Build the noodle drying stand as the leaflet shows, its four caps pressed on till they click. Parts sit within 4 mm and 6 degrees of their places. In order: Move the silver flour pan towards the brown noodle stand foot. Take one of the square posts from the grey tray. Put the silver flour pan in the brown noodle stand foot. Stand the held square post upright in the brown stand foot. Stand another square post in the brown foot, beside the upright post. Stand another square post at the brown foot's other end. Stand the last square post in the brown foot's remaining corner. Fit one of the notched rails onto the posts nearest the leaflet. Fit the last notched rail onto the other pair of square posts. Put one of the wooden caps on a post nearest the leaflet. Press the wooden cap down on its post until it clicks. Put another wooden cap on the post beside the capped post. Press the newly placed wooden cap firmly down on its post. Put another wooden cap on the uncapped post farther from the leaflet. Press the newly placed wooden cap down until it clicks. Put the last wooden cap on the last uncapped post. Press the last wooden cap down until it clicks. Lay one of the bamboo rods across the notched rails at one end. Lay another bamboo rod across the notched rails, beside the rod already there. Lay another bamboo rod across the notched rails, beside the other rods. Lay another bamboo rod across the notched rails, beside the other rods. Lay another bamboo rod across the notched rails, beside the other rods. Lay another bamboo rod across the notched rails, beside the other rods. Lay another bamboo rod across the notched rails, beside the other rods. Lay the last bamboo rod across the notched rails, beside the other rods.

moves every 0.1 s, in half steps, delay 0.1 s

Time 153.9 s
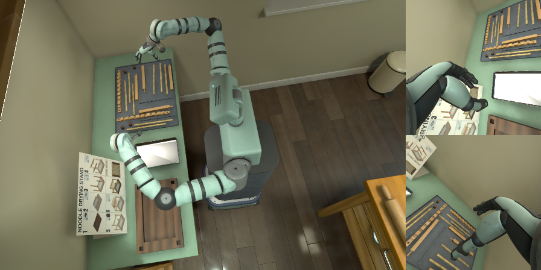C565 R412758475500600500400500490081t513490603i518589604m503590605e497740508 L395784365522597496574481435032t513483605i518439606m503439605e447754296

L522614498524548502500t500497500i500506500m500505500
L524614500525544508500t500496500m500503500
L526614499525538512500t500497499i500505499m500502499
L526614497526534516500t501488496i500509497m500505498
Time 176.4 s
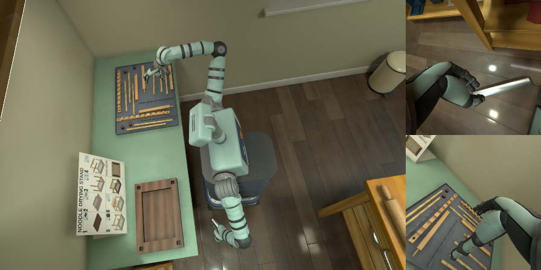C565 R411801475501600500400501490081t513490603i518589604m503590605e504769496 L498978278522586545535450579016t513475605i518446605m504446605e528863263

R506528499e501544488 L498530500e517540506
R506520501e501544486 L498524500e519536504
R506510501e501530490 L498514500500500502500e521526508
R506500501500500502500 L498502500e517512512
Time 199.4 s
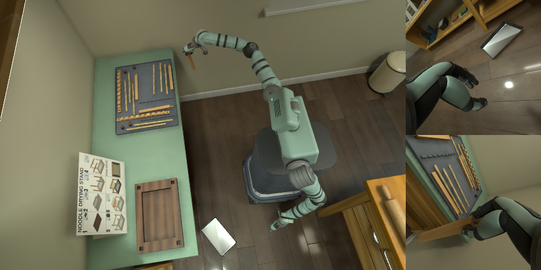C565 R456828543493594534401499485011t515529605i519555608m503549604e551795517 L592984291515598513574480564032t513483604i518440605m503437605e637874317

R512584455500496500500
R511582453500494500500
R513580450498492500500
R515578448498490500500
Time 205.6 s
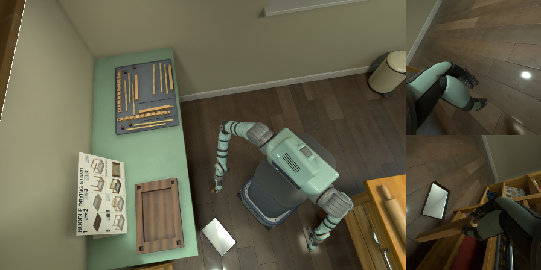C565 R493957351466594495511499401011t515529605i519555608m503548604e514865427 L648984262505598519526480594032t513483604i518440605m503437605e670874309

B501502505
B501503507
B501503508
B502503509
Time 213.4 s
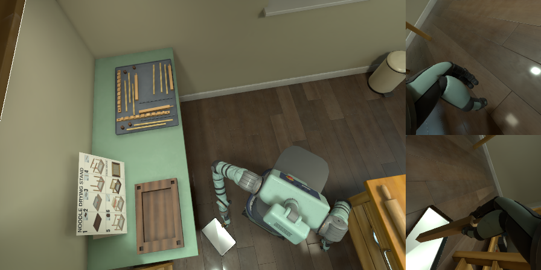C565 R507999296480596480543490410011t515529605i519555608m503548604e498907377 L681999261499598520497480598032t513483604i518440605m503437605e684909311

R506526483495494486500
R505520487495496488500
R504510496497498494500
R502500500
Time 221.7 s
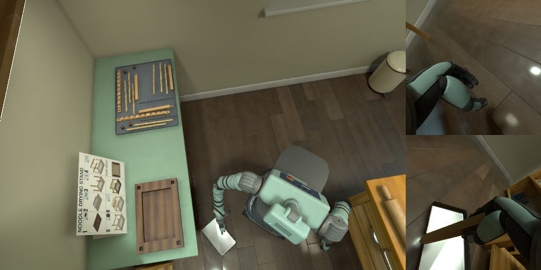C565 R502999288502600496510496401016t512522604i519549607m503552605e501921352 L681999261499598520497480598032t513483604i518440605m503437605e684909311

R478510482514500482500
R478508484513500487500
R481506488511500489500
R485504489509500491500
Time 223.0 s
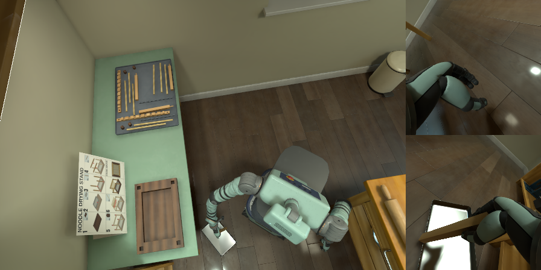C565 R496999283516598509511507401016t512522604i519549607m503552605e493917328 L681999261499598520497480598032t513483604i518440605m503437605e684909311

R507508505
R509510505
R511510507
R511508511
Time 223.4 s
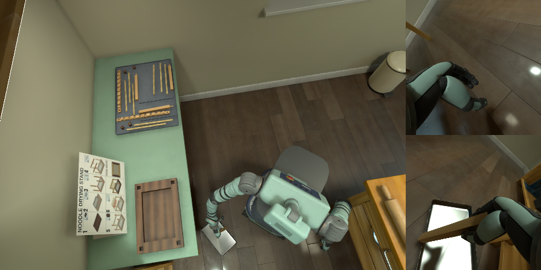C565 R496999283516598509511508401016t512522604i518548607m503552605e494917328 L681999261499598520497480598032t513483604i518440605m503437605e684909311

R511506509
R509500505
R507498505
hold
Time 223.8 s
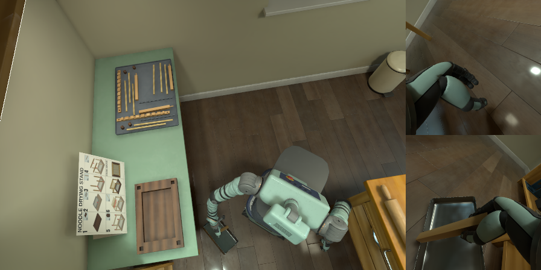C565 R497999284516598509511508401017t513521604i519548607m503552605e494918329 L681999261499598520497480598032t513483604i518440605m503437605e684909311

hold
hold
R507500505496498500500
R513500511494496503500
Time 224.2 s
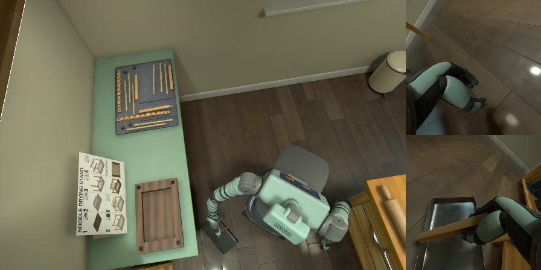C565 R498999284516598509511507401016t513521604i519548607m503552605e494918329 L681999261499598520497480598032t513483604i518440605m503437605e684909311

R518500514490492505500
R520498516489488507500
R524496520485486508500
R526496523483484510500
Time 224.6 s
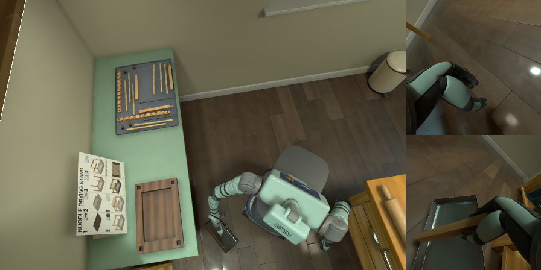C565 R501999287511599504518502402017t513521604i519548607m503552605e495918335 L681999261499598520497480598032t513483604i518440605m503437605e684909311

R529498525481484512500
R529500525481484512500
R529500525481482512500
R528500523481482514500
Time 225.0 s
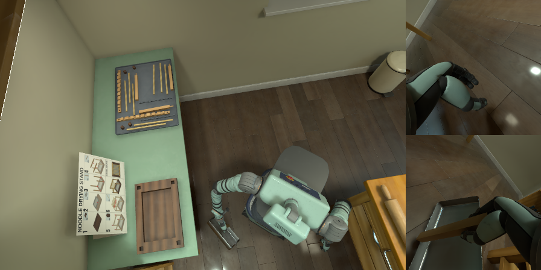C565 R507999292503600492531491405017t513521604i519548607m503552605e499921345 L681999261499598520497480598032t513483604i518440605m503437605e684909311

R526500523485484514500
R524502522487486511500
R520502516489488509500
R513500511491492509500
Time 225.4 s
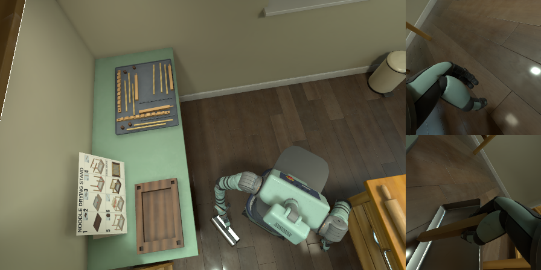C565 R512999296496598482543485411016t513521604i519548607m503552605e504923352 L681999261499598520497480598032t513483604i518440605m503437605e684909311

R509498507494496505500
hold
hold
hold
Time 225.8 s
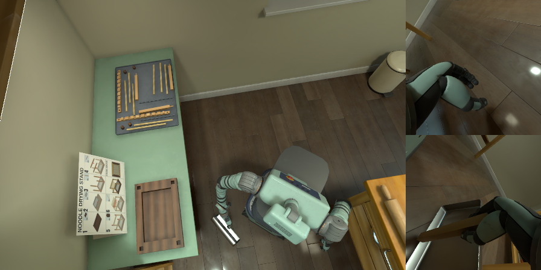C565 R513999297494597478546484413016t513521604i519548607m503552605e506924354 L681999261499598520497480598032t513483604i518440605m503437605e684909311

hold
R500498500
hold
R502500500
hold
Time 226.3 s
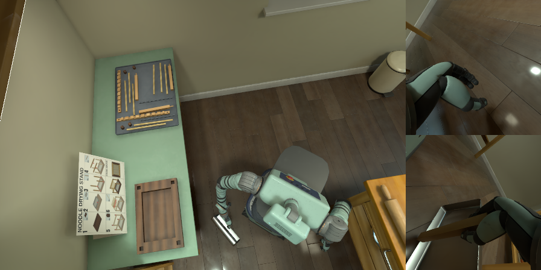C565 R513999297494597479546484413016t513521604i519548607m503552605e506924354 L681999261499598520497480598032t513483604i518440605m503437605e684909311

hold
R500496500
R502496502498498502500
R509496507495494507500
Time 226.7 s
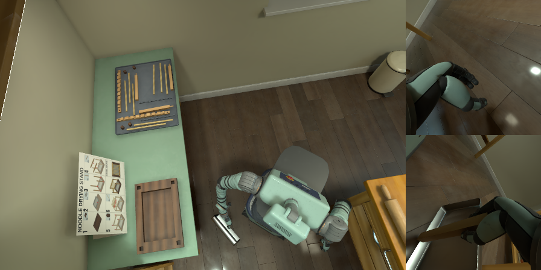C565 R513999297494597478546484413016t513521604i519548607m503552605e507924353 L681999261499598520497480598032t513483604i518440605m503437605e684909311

R515498513491488509500
R522500520489484513500
R526502523486484518500
R526504523486482520500
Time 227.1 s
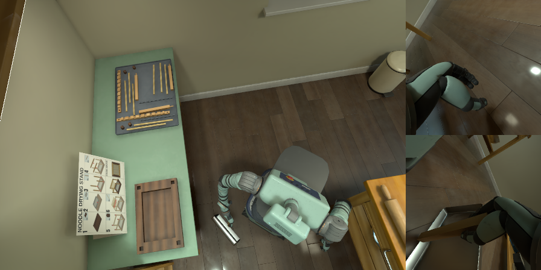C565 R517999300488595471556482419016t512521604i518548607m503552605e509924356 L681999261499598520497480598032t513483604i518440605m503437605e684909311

R526506521488482519500
R522506518489484515500
R518506514493488513500
R513506511495492509500
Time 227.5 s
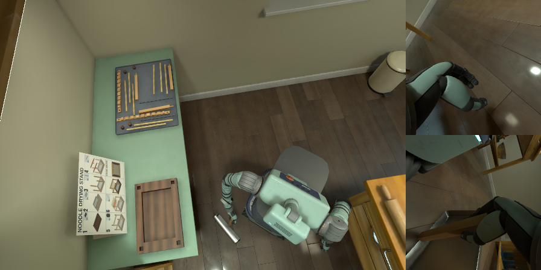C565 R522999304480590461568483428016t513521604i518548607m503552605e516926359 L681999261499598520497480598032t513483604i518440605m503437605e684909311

R507504505498494504500
R502504502
R500504502
R500502500
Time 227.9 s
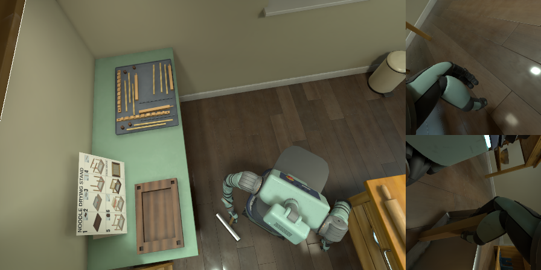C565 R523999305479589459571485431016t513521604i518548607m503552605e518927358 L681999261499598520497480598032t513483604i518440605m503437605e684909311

R500502500
hold
hold
hold
R500494500
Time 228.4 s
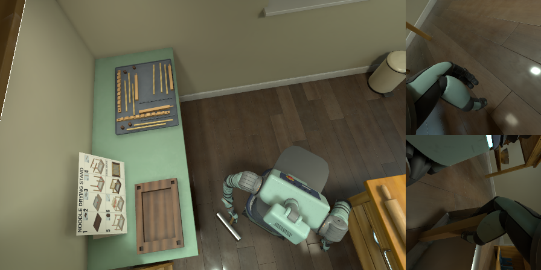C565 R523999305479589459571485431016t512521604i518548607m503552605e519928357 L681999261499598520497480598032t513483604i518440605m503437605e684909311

R500488500
R500474500502502496500
R502458502505504491500
R505440506507506487500
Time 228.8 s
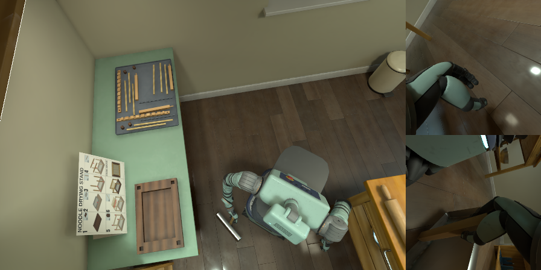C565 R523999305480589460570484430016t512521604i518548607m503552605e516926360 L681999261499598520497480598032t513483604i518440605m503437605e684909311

R505422506509508485500
R502408502511510485500
R500398498511514485500
R498390498509516485500
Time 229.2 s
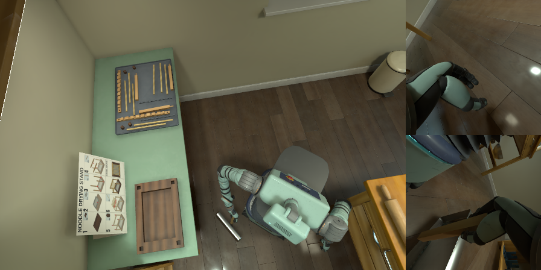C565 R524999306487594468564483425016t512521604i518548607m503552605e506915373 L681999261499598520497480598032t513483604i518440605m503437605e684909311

R498386498507516487500
R500386498503516492500
R500388498500514496500
R500400498498510498500
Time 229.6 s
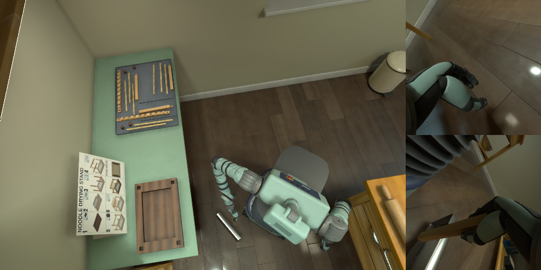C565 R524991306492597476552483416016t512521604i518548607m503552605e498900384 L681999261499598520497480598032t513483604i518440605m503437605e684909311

R500418500498508500500
R498444500498506500500
R500468500
R500484500
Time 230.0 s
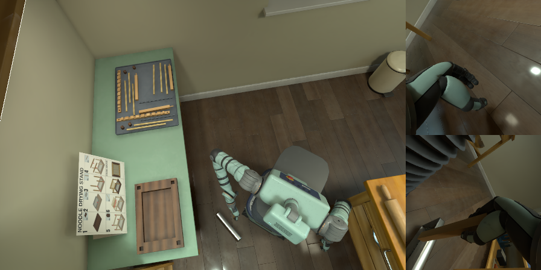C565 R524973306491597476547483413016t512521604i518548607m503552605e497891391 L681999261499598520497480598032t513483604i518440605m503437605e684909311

hold
hold
hold
B500499498
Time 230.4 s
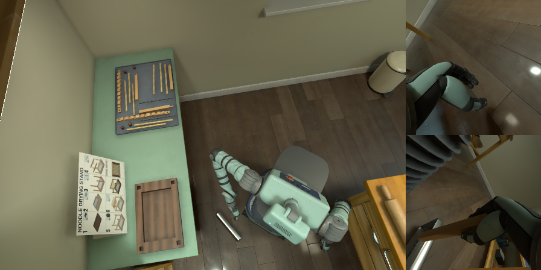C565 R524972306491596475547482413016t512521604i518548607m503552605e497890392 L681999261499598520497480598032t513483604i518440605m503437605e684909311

B500497492
B500494484
B500490476
B500487467
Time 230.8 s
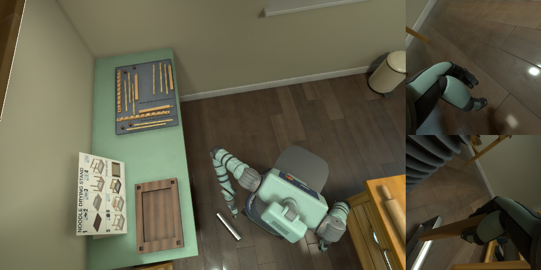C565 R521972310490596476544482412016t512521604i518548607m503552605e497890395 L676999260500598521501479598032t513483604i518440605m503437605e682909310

B499484459
B499481452
B499478445
B499476439
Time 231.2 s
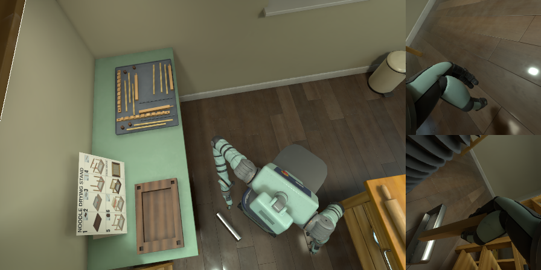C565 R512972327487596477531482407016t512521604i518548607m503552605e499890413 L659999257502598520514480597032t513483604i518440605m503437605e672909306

B498474434
B498472430
B498471425
B498470422
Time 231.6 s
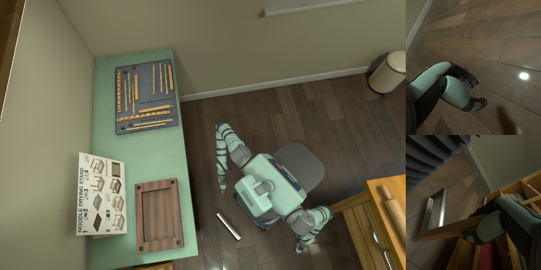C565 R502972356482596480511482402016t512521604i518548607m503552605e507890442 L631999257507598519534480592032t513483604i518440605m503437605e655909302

B498469421
B498468420
B498468420
B498469421
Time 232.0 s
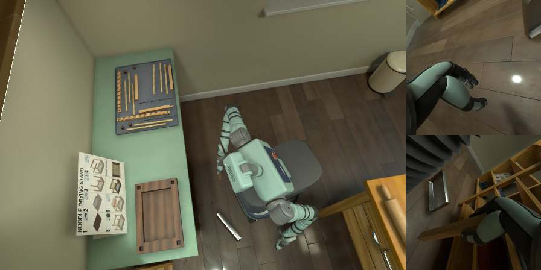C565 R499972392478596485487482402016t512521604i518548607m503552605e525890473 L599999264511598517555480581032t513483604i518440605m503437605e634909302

B498470422
B498471425
B498472429
B498473433
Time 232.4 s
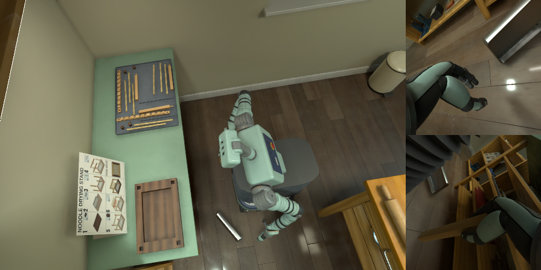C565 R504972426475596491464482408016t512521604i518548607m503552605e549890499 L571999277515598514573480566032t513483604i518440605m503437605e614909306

B498476438
B499478444
B499481451
B499484458
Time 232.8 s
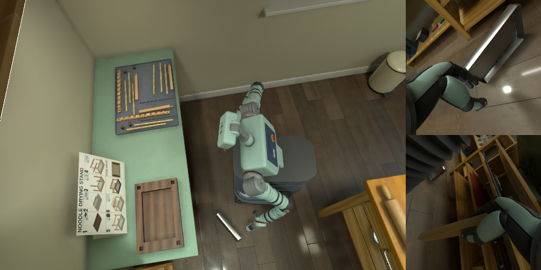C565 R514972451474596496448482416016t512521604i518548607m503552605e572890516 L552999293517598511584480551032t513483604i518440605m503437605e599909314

B500486466
B500489474
B500493482
B500497490
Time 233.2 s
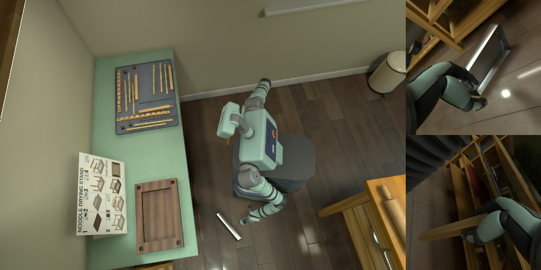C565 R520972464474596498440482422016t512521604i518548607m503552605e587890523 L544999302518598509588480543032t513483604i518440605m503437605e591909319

hold
hold
hold
hold
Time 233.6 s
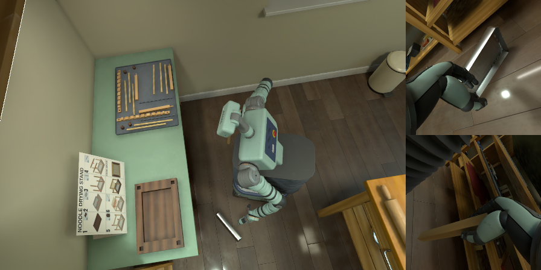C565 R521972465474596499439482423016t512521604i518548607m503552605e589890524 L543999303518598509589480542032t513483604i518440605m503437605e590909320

L498500500494512497500t500496500i500503500m500505500
L496502500487524493500
L492504503483534490500t500497500i500502500m500501500
L488504503481540488500t501486497i500509498m500504499
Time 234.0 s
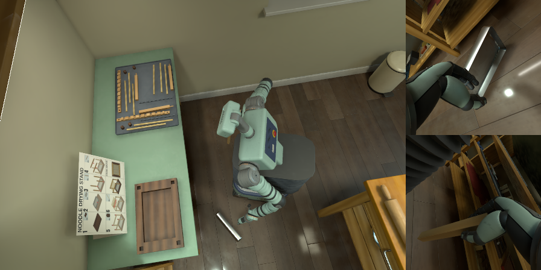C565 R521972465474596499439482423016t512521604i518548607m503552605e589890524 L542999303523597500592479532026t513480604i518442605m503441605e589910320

L488506503480544486500t500498500i500501500m500501500
L488508503479546486500t500490498i500506499m500505499
L488508503479546486500t499506501i500496501m500500501
L488506505479546486500i500496501
